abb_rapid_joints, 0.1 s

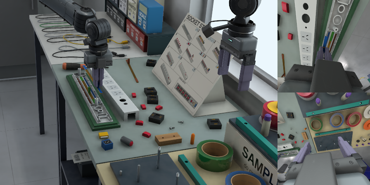R joints -36 122 5 125 -48 3 138, 345 -408 313, 0 0 -100, 0 -100 0, 94. L joints -24 35 -49 121 -8 -81 -23, 123 128 81, 0 3 -100, -100 -3 0, 8. Torso joints 637. Base. Camera -280 -1317 786, 33 83 -44, 94 -34 5
T_ROB_R: MoveAbsJ [-35.7,121.9,5.1,124.9,-47.8,3.1,137.9], vmax, fine, tool0;
T_ROB_R: g_MoveTo 94.0;
T_ROB_L: MoveAbsJ [-23.9,35.0,-49.1,121.2,-7.6,-80.8,-23.2], vmax, fine, tool0;
T_ROB_L: g_MoveTo 7.5;
Set_torso [636.8];
Set_base [0.0,0.0,0.0];

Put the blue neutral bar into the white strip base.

T_ROB_R: MoveAbsJ [-35.8,121.8,5.0,125.0,-47.7,3.0,137.8], vmax, fine, tool0;
T_ROB_L: MoveAbsJ [-17.8,36.0,-56.0,116.5,-12.9,-78.5,-14.7], vmax, fine, tool0;
T_ROB_L: g_MoveTo 0.0;
Set_torso [637.6];
Set_base [-0.1,0.0,0.0];
